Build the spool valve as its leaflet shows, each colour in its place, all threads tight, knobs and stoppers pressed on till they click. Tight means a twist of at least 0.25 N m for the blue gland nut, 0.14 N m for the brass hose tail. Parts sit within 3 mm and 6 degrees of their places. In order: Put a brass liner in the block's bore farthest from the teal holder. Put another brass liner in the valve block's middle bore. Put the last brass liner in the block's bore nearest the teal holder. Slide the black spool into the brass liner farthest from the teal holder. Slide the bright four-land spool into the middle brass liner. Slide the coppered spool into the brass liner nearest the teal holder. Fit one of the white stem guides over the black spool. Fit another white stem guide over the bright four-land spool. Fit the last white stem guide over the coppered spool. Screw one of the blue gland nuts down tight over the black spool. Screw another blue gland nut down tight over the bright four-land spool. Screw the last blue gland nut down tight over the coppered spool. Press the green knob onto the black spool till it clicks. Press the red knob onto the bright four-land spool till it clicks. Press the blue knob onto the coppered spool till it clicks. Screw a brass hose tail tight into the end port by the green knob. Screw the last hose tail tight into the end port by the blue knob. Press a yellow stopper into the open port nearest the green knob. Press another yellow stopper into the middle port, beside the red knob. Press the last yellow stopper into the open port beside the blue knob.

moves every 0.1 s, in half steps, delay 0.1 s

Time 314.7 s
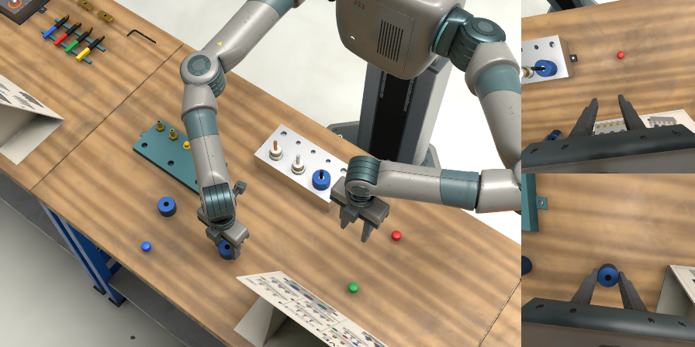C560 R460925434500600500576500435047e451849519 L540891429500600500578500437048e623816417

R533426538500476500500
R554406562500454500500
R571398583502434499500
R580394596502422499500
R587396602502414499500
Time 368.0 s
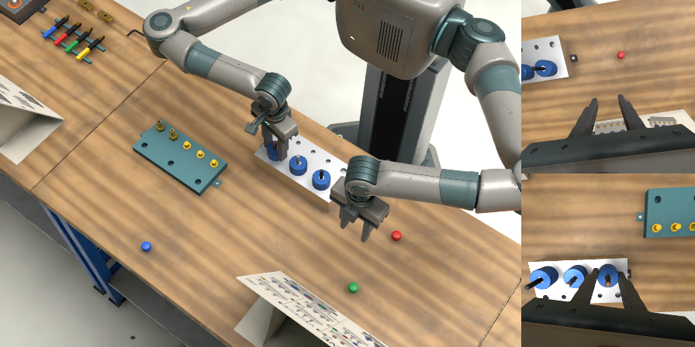C560 R493909498500600500443500582047e426845550 L540891429500600500578500437048e623816418

R503500505500644500500e499510502
R503500505500616500500
R503500505500532500500
R503500505500444500515
R503500505500384500509
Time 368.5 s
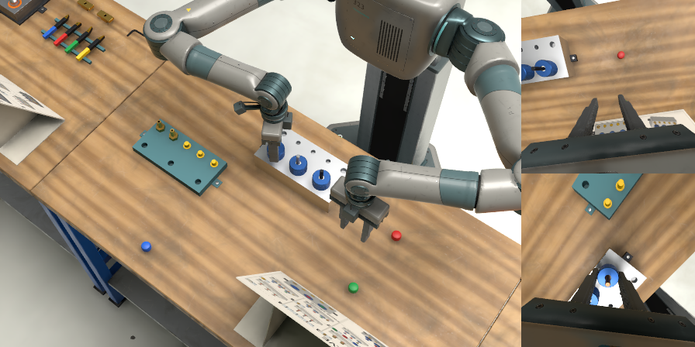C560 R493909498500600500511500599048e426846550 L540891429500600500578500437048e623816417

R501498502500362500500
R500498500500356500500e498486499
R500498500500356500500
R499498502500354500500
R501498502500354500500
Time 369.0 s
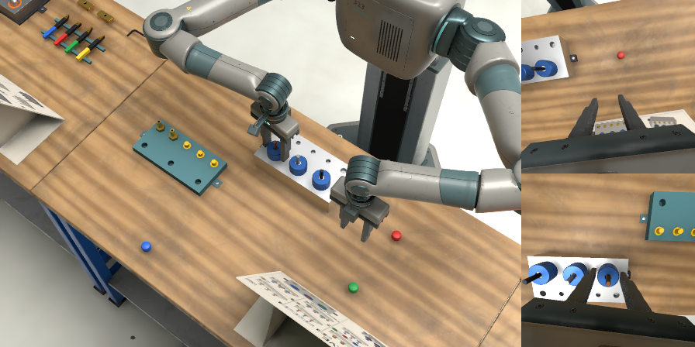C560 R493909499500600500422500563056e426844550 L540891429500600500578500437048e623816417

R501498502498354499500
R501498502498354499500e497490503
R499498502500356500500
R499498502500356500500
R499498502500356500500
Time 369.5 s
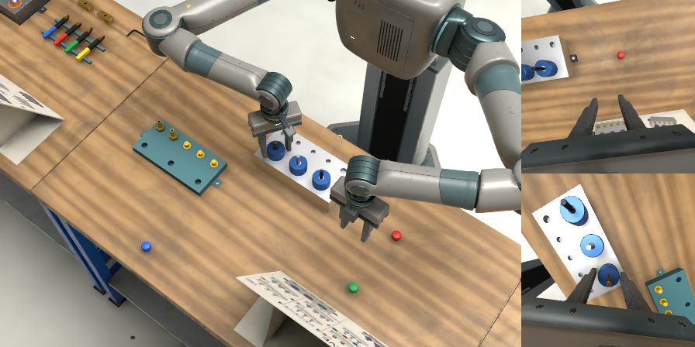C560 R493909499500600500407500462056e426842550 L540891429500600500578500437048e623816417

R499498502500354500500e498486501
R499498502500354500500
R501498502500354500500
R501498502500354500500
R501500504500354500500
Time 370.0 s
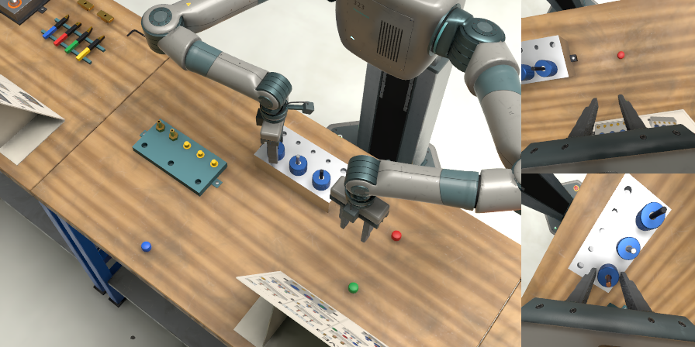C560 R493909498500600500489500401056e426840550 L540891429500600500578500437048e623816418

R499500504500356500500e502492499
R499498502500356500500
R499498502500356500500
R501498502500354500500
R501498502500354500500
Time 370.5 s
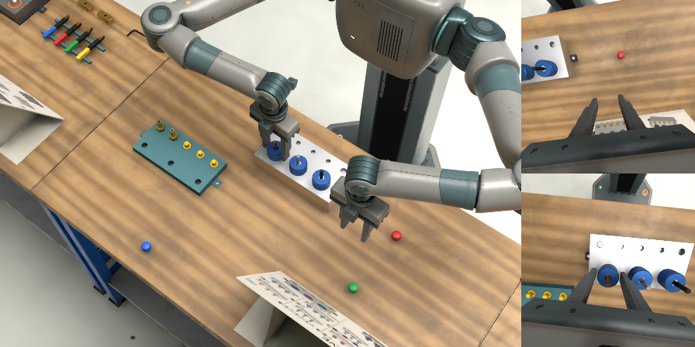C560 R493909499500600500581500442056e426838550 L540891429500600500578500437048e623816417

R501498502500354500500e501492498
R499498502500356500500
R499498502499356502500
R501498502499360502500
R501498502500396500500e501492498
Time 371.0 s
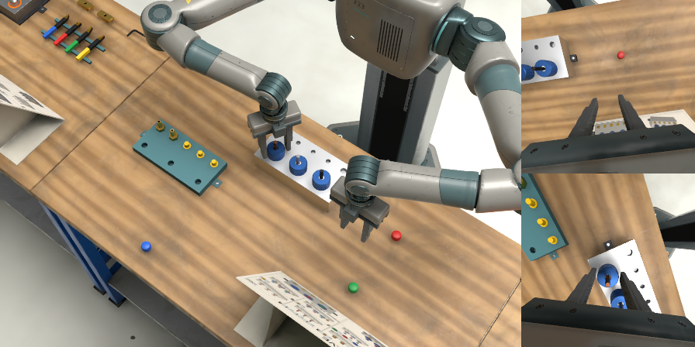C560 R493909499500600500590500543056e426837550 L540891429500600500578500437048e623816417

hold
R499500502500480500500
hold
hold
R501498502
R501498502500522500486
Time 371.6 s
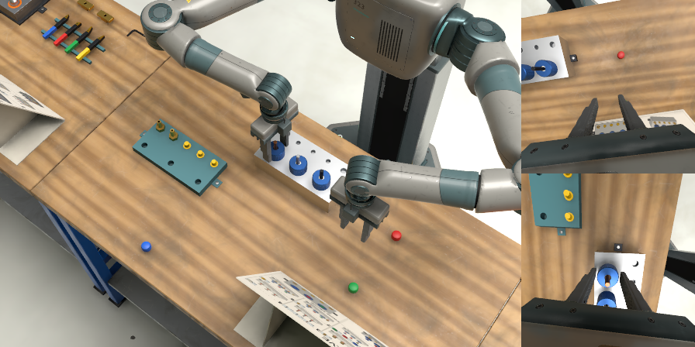C560 R493909499500600500570500572056e426836550 L540891429500600500578500437048e623816417

R501498502500566500500
R501498504500608500500
R501498504500634500500
R501498504500642500495e499508502
R501498504498644499500
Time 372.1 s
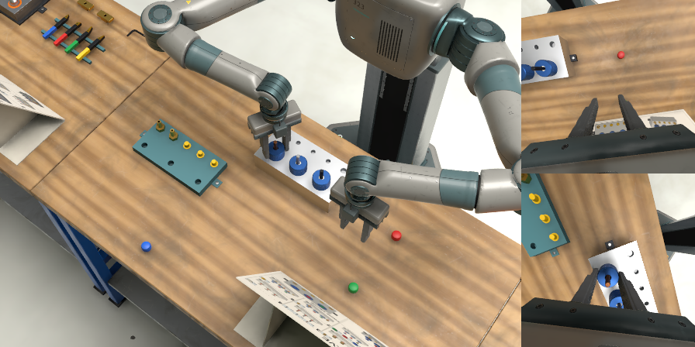C560 R493909498500600500596500529046e426837550 L540891429500600500578500437048e623816417

R501498504498646499500
R501498504500646500500e497508503
R501498504501646498500
R501498504501646498500
R501498504500646500500
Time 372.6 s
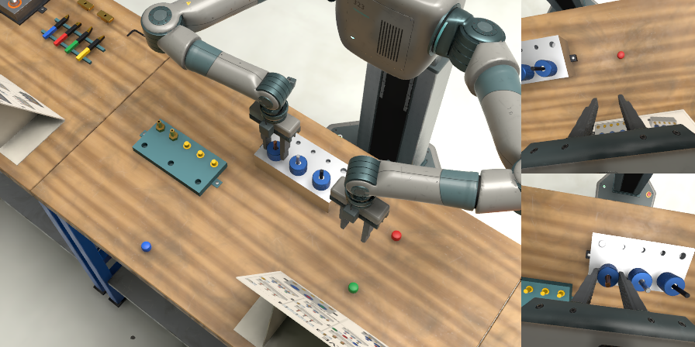C560 R493909498500600500572500430046e426839550 L540891429500600500578500437048e623816418

R501498504500646500500e502508499
R501498504500644500500
R501498504500644500500
R501498504500646500500
R501498504500646500500e499510502
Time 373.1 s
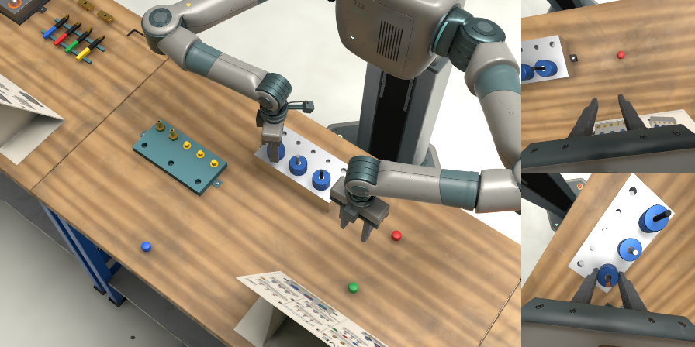C560 R493909498500600500474500404046e426841550 L540891429500600500578500437048e623816417

R501498504500646500500
R501498504500646500500
R501498504500646500500
R501498504500644500500e499510502
R501498504500644500500
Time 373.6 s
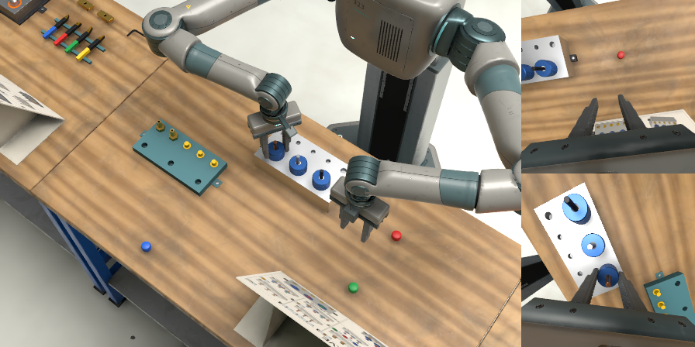C560 R493909498500600500403500477046e426843550 L540891429500600500578500437048e623816417

R501498504500646500500
R501498504500646500500
R501498504500646500500e499510502
R501498504500646500500
R501498504500646500500
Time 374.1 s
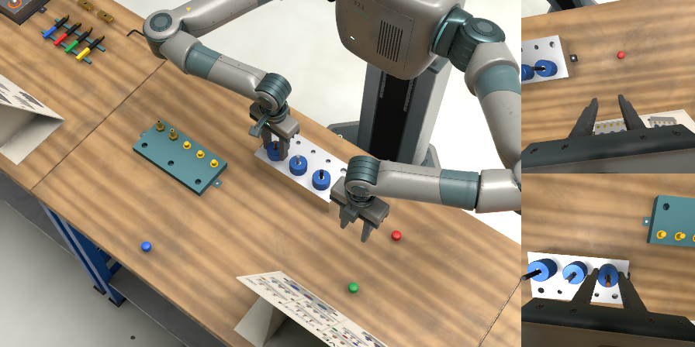C560 R493909498500600500433500574046e426845550 L540891429500600500578500437048e623816418

R501498504500644500500
R501498504500624500500
R501498504500542500500e502502499
R501498504500452500515
R501498504500388500510
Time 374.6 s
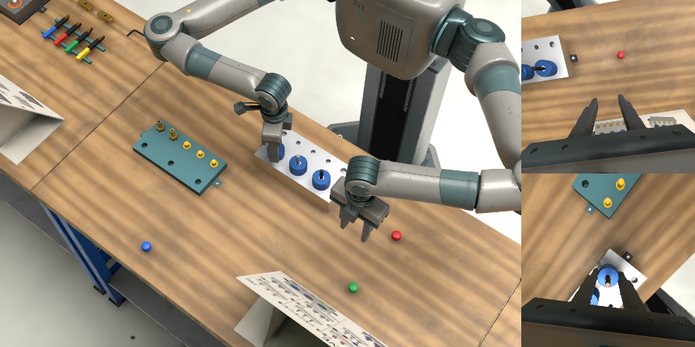C560 R493909498500600500516500599046e426848551 L540891429500600500578500437048e623816418

R501498502500362500500
R501498502500356500500e498488499
R502498501500354500500
R499498502500354500500
R499498502500354500500e498484499
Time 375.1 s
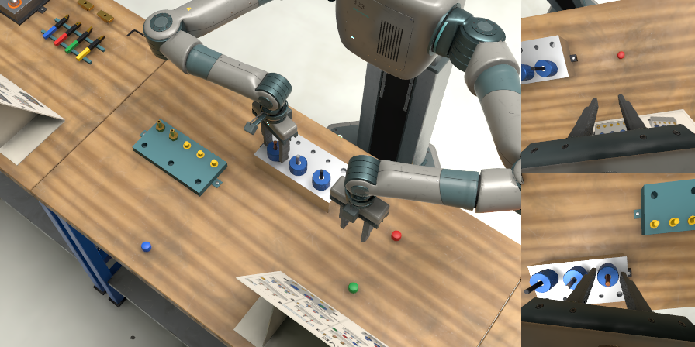C560 R493909499500600500431500572056e426845550 L540891429500600500578500437048e623816417

R499498502500356500500
R501498502498356499500
R501498502500356500500
R499498502500354500500
R499498502500354500500e500492500
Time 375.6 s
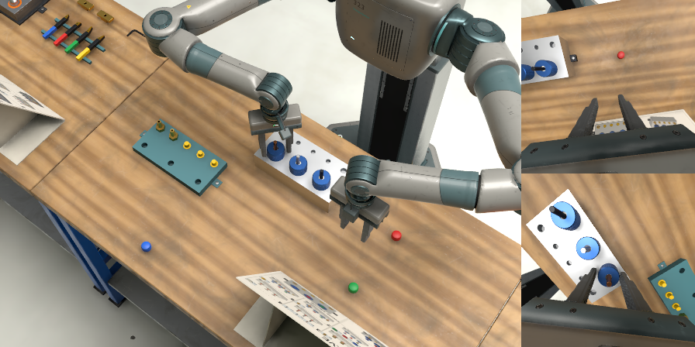C560 R493909499500600500403500475056e426843550 L540891429500600500578500437048e623816418

R499498502500354500500
R501498502500356500500
R501500502500356500500e498490501
R501500502500356500500
R499498502500354500500
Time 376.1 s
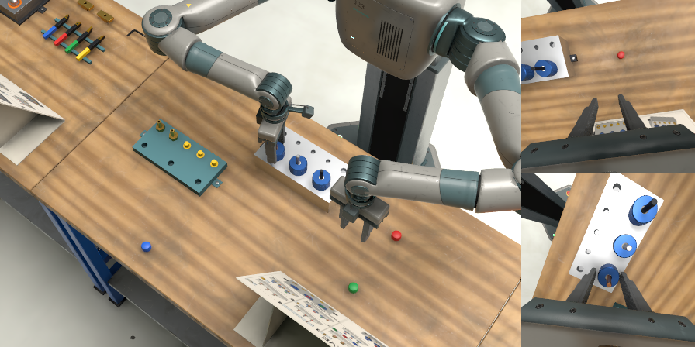C560 R493909499500600500476500403056e426841550 L540891429500600500578500437048e623816417

R499498502500354500500
R499498502500356500500e500490500
R501498502500356500500
R501498502500356500500
R501498504500354500500
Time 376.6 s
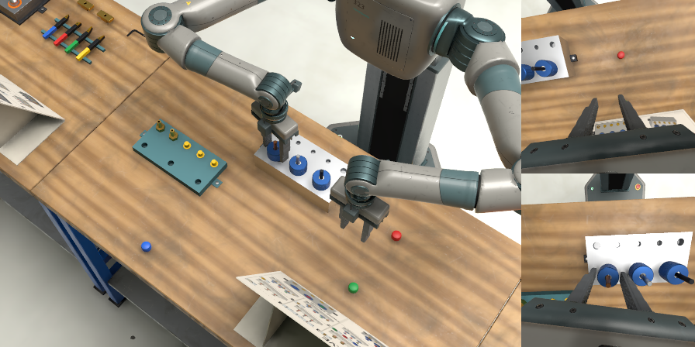C560 R493909498500600500573500432056e426838550 L540891429500600500578500437048e623816417

R499498504500354500500e500488500
R499498502500366500500
R499498502500440500500
R501498502500530500485
R501498502499602502500
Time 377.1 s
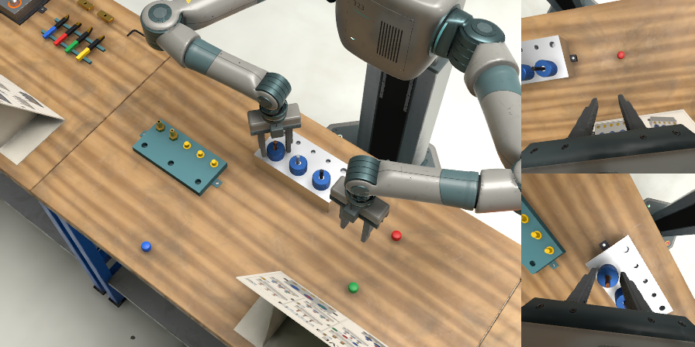C560 R493909499500600500598500519056e426837550 L540891429500600500578500437048e623817418

R501500502500632500500
R501500502500642500500
R501500502500642500500e500506500
R501500502500642500493
R501500502500642500504
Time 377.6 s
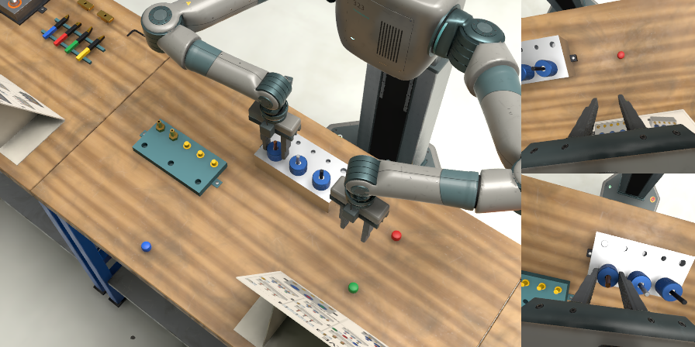C560 R493909499500600500578500437047e426839550 L540891429500600500578500437048e623817418

R499500502500644500500
R499500504500644500500
R499500504500644500500
R499500504500642500500e499506502
R499500504500642500500
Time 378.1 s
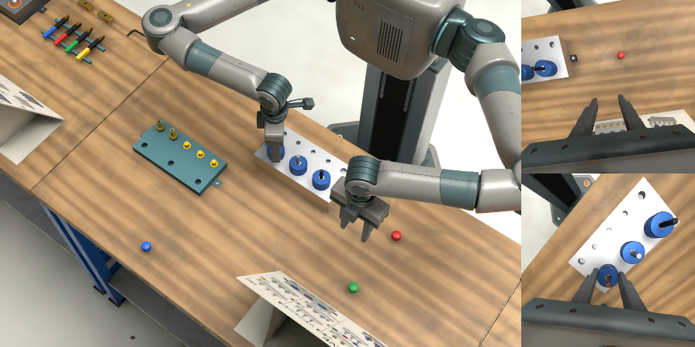C560 R493909498500600500484500401047e426841550 L540891429500600500578500437048e623816418

R501500504500642500500
R501500504500644500500
R500500506500644500500
R500500506500644500500
R500500506500642500500e499508502
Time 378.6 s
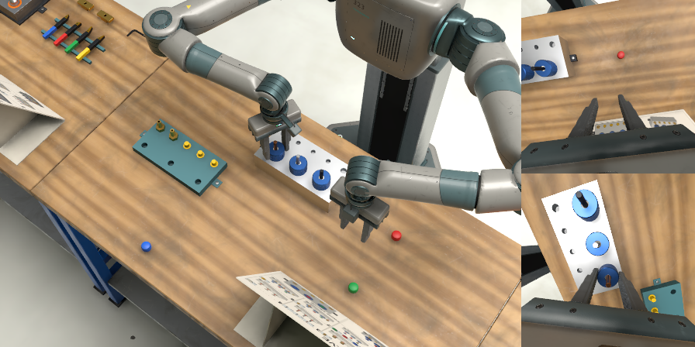C560 R493909498500600500407500464047e426843550 L540891429500600500578500437048e623816417

R500500506500642500500
R502500507500642500500
R501500504500644500500
R501500502500644500500
R499498502500644500500
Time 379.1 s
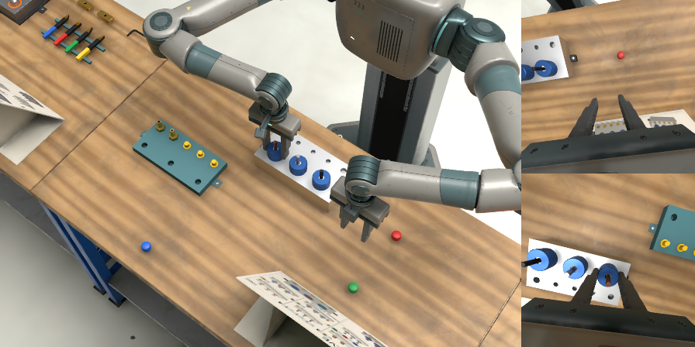C560 R493909499500600500421500562047e426845550 L540891429500600500578500437048e623816418

R499498502500610500500
R499498504500564500500
R499498504
hold
hold
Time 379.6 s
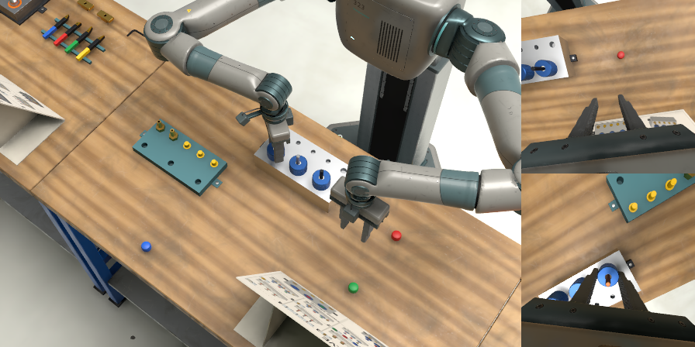C560 R493909498500600500478500597047e427847550 L540891429500600500578500437048e623816418

hold
R499498504500502500514 L500484485500496500500
R499494504500502500512 L501476467500492500500
R499476504e498480499 L501492442500486500500
R499454502500496500500e499464496 L501524426500480500503
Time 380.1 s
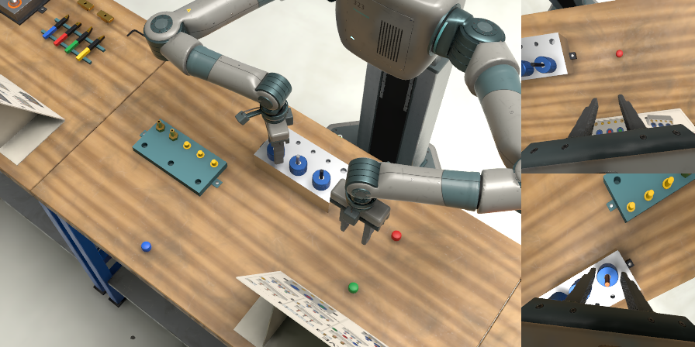C560 R493909499500600500479500598059e426847550 L540889426500600500580500439048e624816418

R499434502500470500500 L503570418500472500500
R498426501500438500500 L503602420498468499496
R493432504500404500503 L504622433498466501500
R486442505500384500497 L502624447498468501500e483558493
R481452507500372500500 L502602468498478501500e483546495
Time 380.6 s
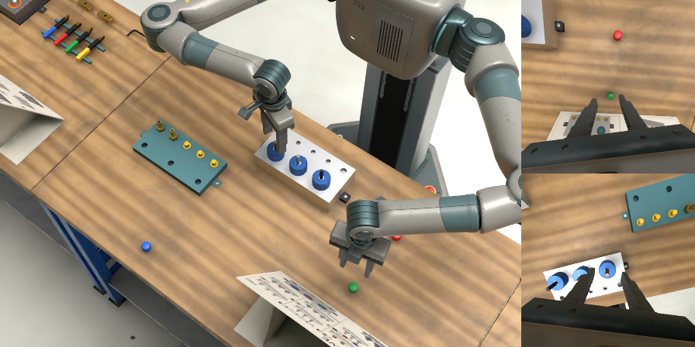C560 R492896499500600500444500583060e426838550 L540906409501600501590500457051e623824416

R477456508500368500500 L500574485498488501505e488536497
R473460509500368500500 L499540496
R470464511500368500496 L499518502
R466470512500368500500 L501506502
R461474512500366500500
